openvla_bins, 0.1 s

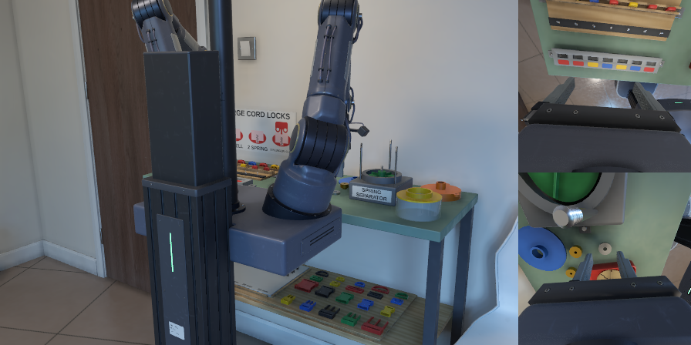R 237 8 1522, 2 97 24, -54 21 -81, 44. L -205 -168 1697, 2 97 24, 81 13 -57, 110. Base. Camera 442, -2 -97 -24

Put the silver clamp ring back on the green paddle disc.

128 134 129 128 130 128 103 128 128 128 128 128 128 255 128 128 128
